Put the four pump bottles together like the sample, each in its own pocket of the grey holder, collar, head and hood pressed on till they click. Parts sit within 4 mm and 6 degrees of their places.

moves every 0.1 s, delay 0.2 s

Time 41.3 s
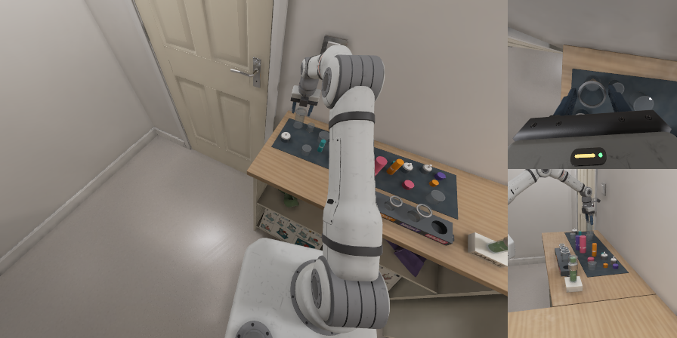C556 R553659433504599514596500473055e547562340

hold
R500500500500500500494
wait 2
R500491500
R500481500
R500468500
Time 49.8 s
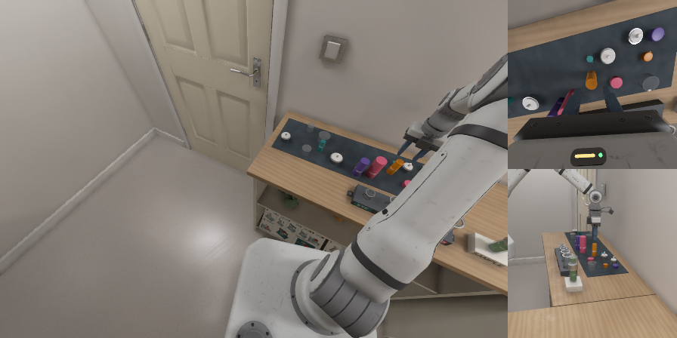C556 R640652363500600500581500442041e589542306

R500501500500499500500
hold
R500500500500500500500
R500502499
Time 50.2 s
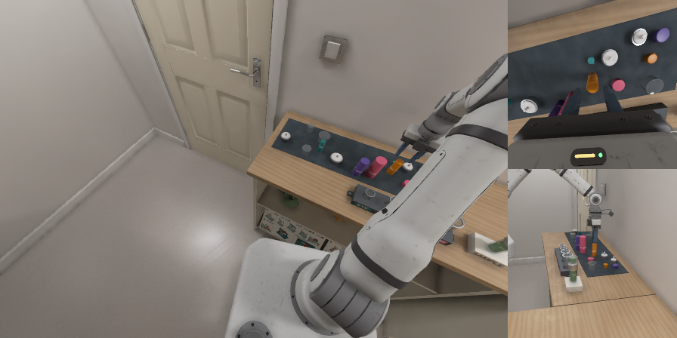C556 R640654364500600500582500442041e589543307

R500509499
R500516499
R500516500
R500510500500500500481
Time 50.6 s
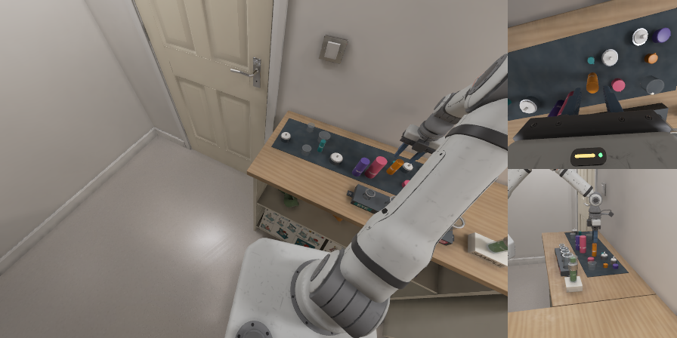C556 R640656364500600500582500442041e590543308

R500505499
hold
hold
R500500500500500500493
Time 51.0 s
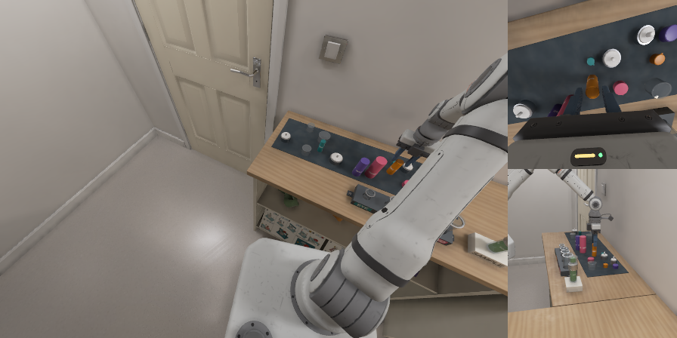C556 R640661364500600500582500442032e591545309

hold
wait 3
R499492499
R498484496500501500500
R494476488500502500500
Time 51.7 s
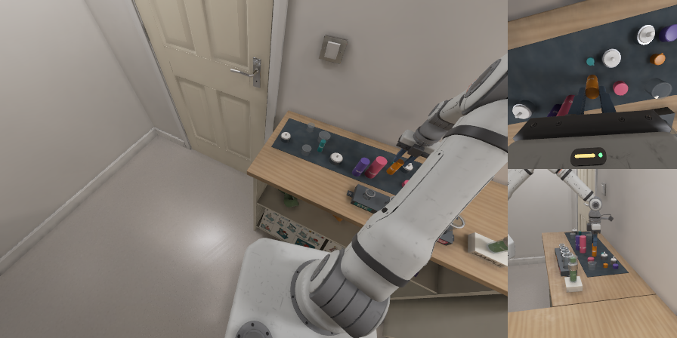C556 R640661364500600500582500442025e591546309

R491473480500503500500
R487470471500505500500
R483470463500506500500
R481471459500507500500
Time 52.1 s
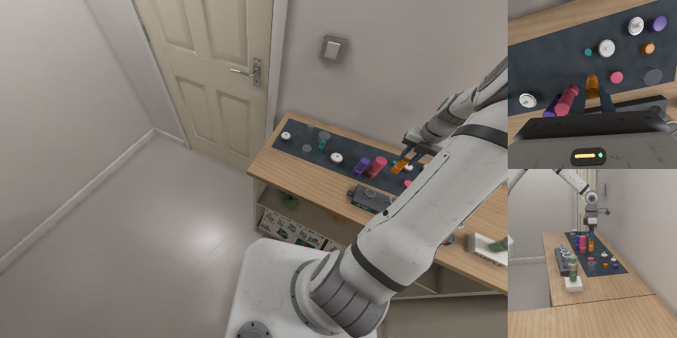C556 R637651358500600500580500439025e587539304

R480473458500507500500
R480475458499507501500
R481477458499507501500
R482483461499507500500
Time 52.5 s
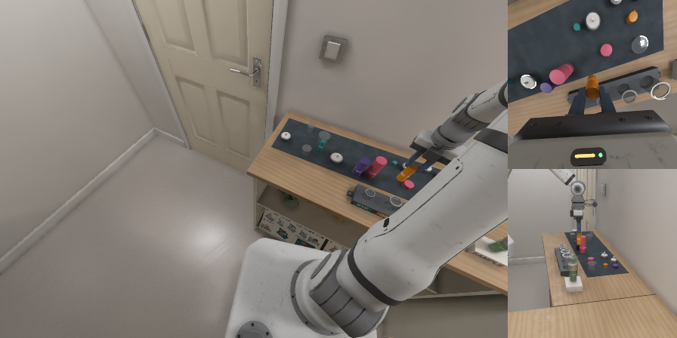C556 R629639341501600501573500432025e577527290

R485491467500506500500
R489501477
R494508487499502501500
R498509494
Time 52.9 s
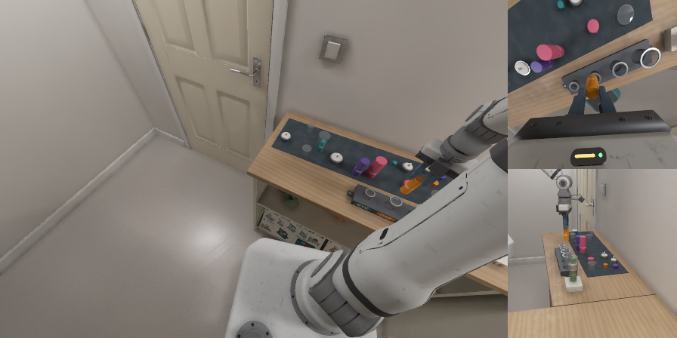C556 R622634326500600501567500425025e567520277

R500507499
R500504500
hold
hold
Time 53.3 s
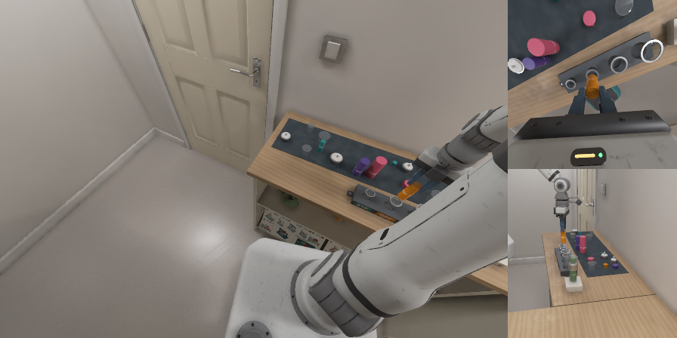C556 R621637323500600500566500425025e567520276

hold
R500507499
R500514499
R500516499501500499500
R500515500
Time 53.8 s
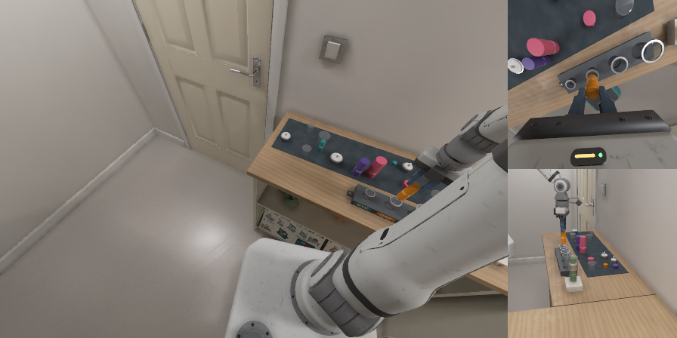C556 R621638323500600500566500425025e568520277

R499524499500500500500
R500534500
R500536501
R500529500
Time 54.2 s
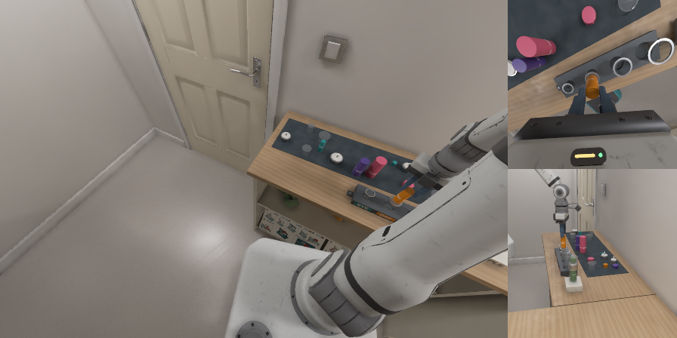C556 R621646323500600500566500425025e572522280

R500518499
R500509500
R500503500
hold
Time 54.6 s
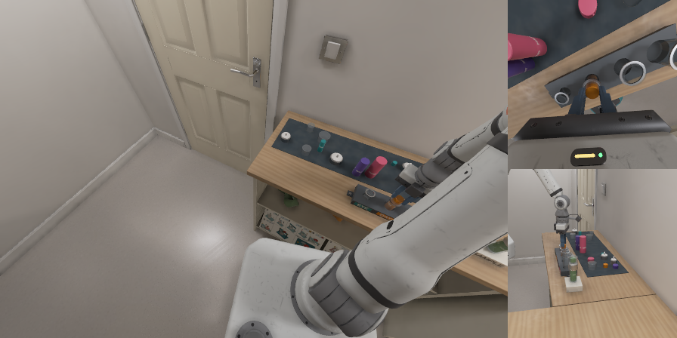C556 R621659323500600500566500425025e578526286

hold
R500500500500500500514
hold
hold
hold
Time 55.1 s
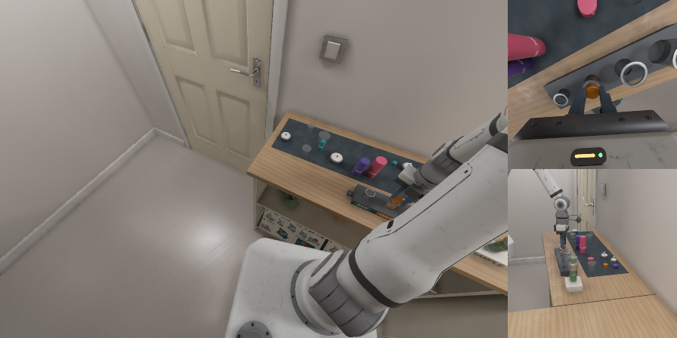C556 R621660323500600500566500425025e579527287

hold
hold
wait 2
R500492501
R500483503500500500514
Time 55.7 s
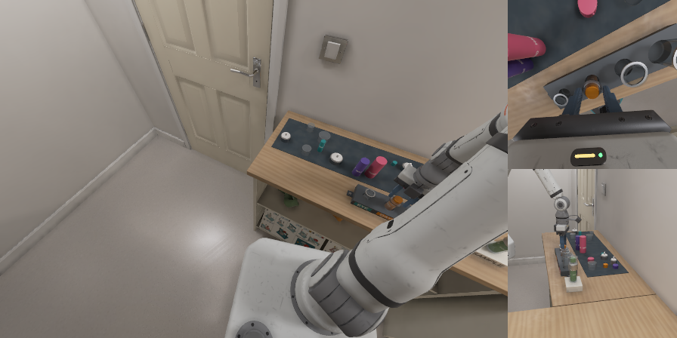C556 R621660323500600500566500425039e579527287

R499477513
R498475524
R497477537500499500500
R496480546
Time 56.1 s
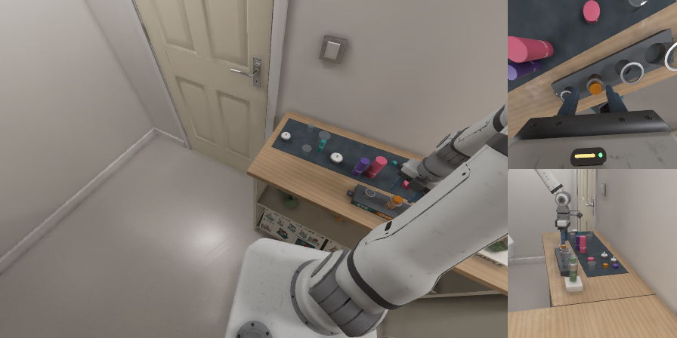C556 R620652327500600500566500425053e576525285

R495484552500499500500
R495488552500499500500
R496495546
R497501538501499500500
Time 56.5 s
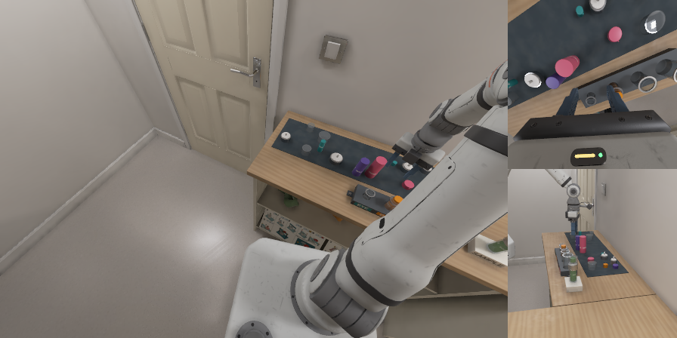C556 R619644346500600500567499426053e573526290

R498508526
R499512514
R500511505
R500508501
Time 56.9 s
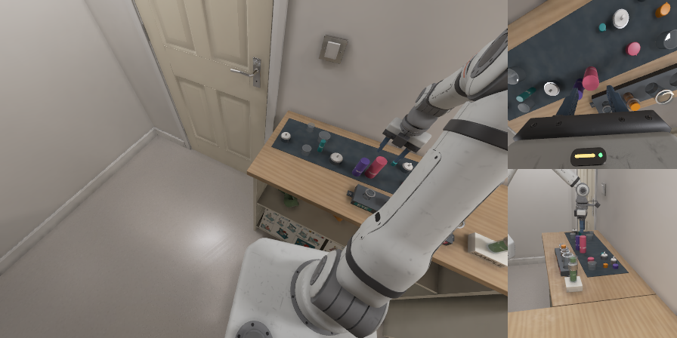C556 R618646360501600500568500426053e574530299

R500504500500499500500
hold
hold
hold
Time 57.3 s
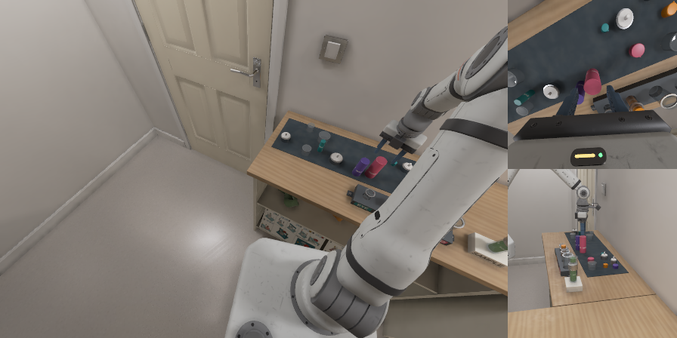C556 R618649361500600500568500427053e576532302

R500508499
R500517499
R500517500
R500511500500501500481
R499505499
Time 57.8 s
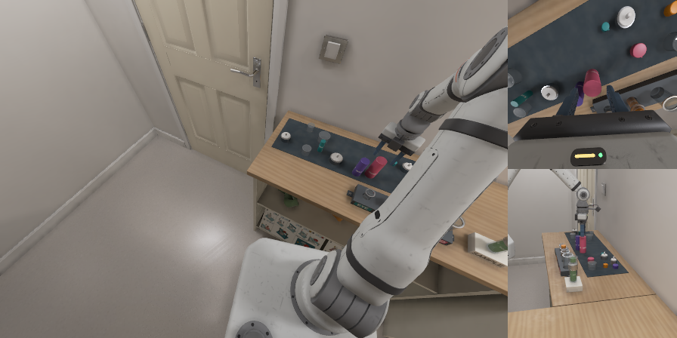C556 R618652361500600500568500427053e577533303

hold
R500501500
hold
R500500500500499500493
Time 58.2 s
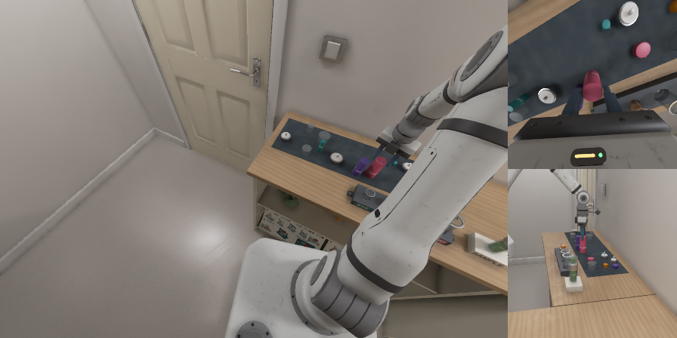C556 R617655361500600500568500426038e578535304

hold
hold
hold
R501493499
R503484496500501501500
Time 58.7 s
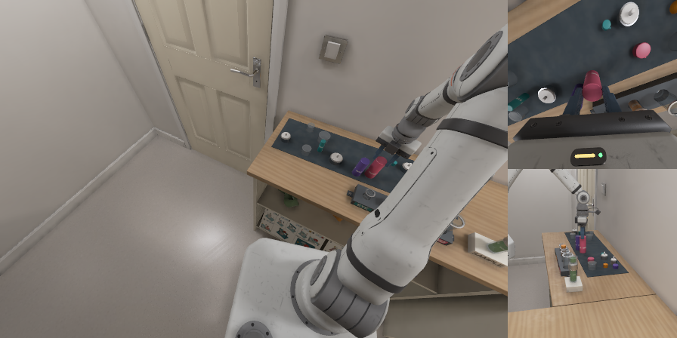C556 R618655361500600500568500427037e578535304

R508476488500503500500
R514473479500504500500
R520472470500505500500
R524472464500506500500
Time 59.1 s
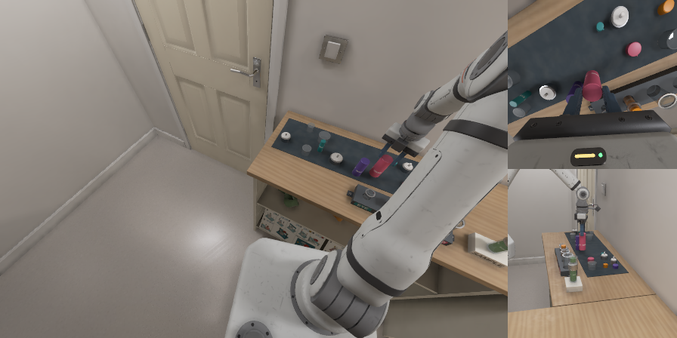C556 R620648357500600500566500425037e577532301

R527474460500507500500
R528476460500507500500
R528478459500507500500
R527478459499507500500
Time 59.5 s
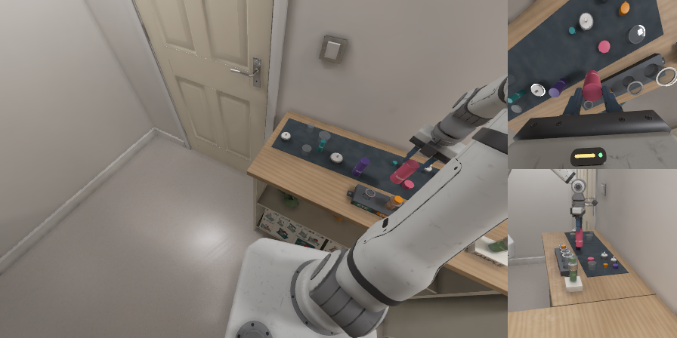C556 R630637342500600501559501419037e576527290

R527477459499507500500
R528477459500507500500
R528479459500507499500
R527481459499507499500
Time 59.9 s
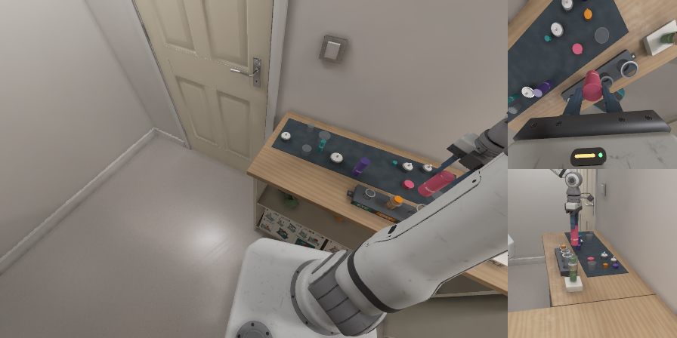C556 R641628325499600500551501414037e576523280

R525486463499506500500
R522493469500505500500
R515503478500504500500
R508509487
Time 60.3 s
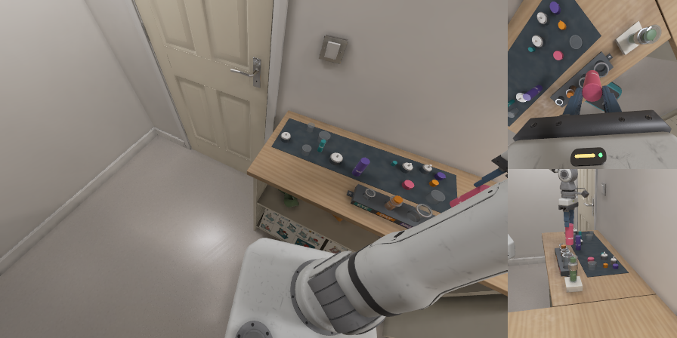C556 R652621309500600500542500409037e577522273

R503510495
R501508499
hold
hold
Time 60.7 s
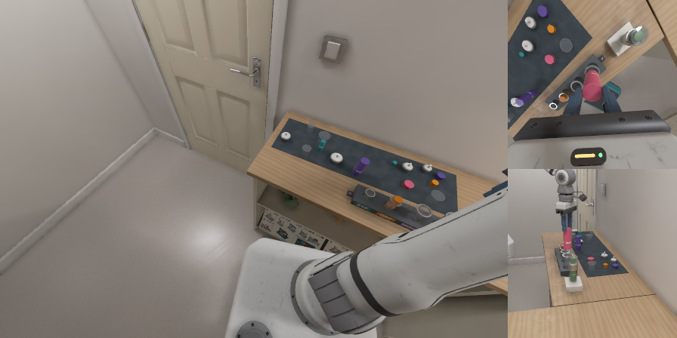C556 R656624304500600500540500408037e580523271

hold
R500507500
R500515500
R500517500500501500500
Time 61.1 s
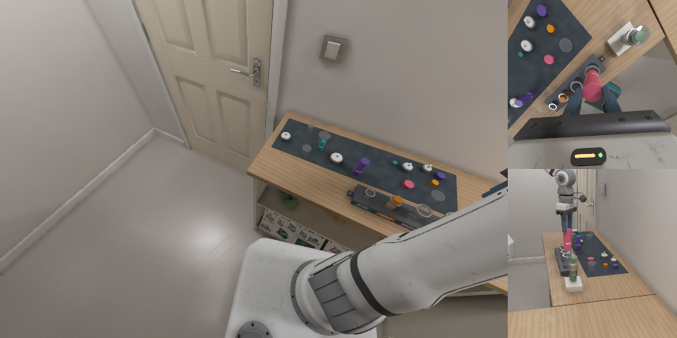C556 R656625304500600500540500408037e580523271

R500514500
R499520500
R499529500
R500537500
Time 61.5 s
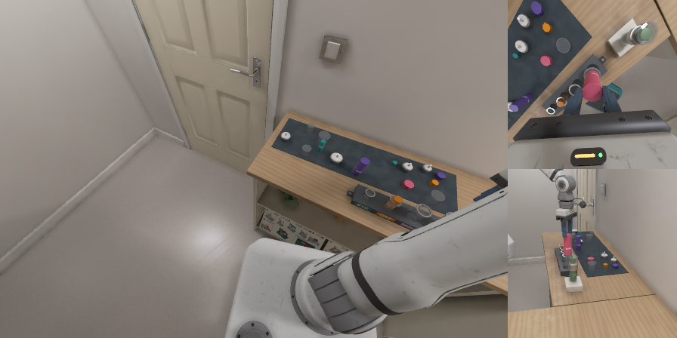C556 R656632304500600500539500408037e583524272

R500539500
R500533500
R500524500
R499514499
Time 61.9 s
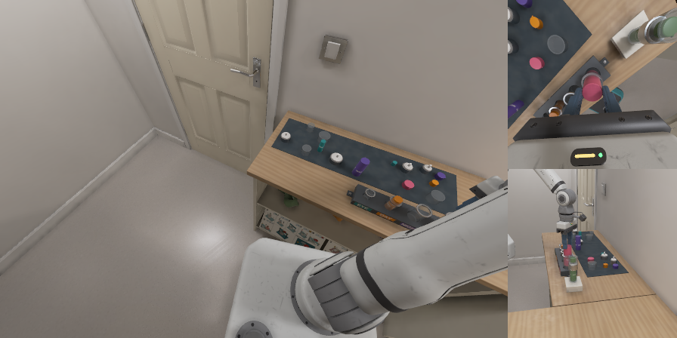C556 R656648304500600500539500408037e590528275

R500507499
R500503500
hold
hold
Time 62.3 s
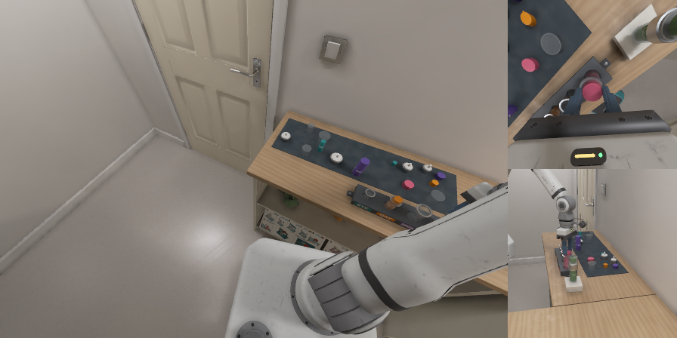C556 R656653304500600500539500408037e594531277

hold
R500500500500500500513
hold
hold
hold
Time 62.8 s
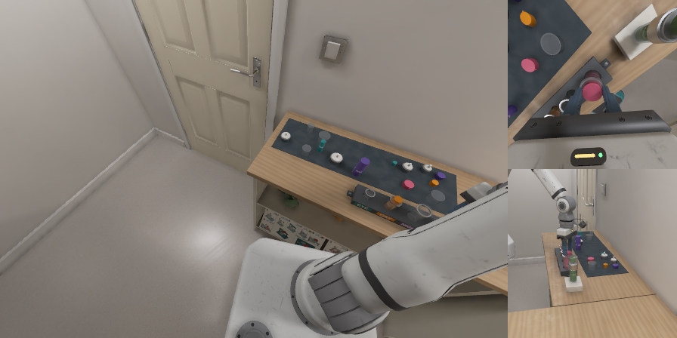C556 R656653304500600500539500408037e594531277

hold
hold
R499491501500499500500
R497483504500498500496
R488480513500496500500
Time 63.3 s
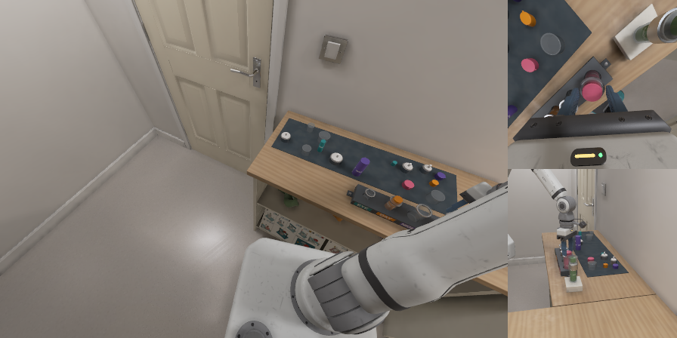C556 R656653304500600500539500408050e594531277

R479482523500493500500
R471487533500490500500
R466492539500488500500
R462496542500486500500
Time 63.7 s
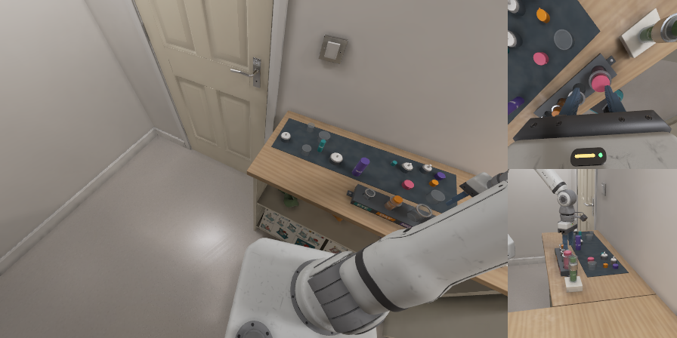C556 R651646309500600500545500411046e588528278

R462497543500486500500
R462499543500486501500
R463499543500487501500
R463499543501487501500
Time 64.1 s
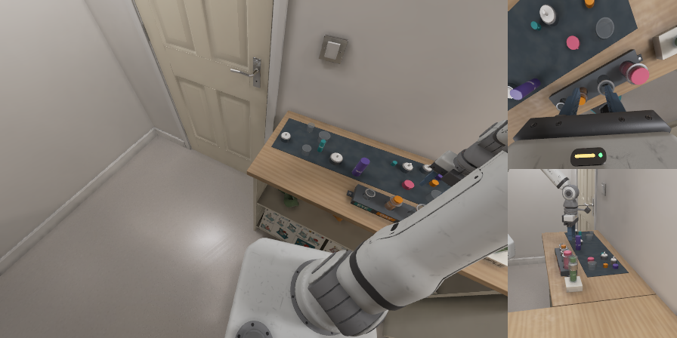C556 R636644326501600500561499421046e579526283

R462499542501486500500
R462501542500486500500
R463503542500487500500
R468507537500489501500
